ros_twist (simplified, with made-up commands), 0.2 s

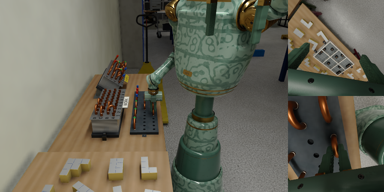R 145 -288 33, 0 0 -100, -84 54 0, 12. L 414 414 636, 0 0 -100, -1 100 0, 110. Base. Camera 848 739 727, -47 -77 -43, -85 53 -2

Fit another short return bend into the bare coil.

right_twist: {linear: {x: 0.001, y: 0.000, z: 0.031}, angular: {x: 0.00, y: 0.00, z: 0.00}}
right_gripper: {position: 0.000}
left_twist: {linear: {x: 0.000, y: 0.000, z: 0.000}, angular: {x: 0.00, y: 0.00, z: 0.00}}
left_gripper: {position: 0.110}
cmd_vel: {linear: {x: 0.000, y: 0.000}, angular: {z: 0.00}}
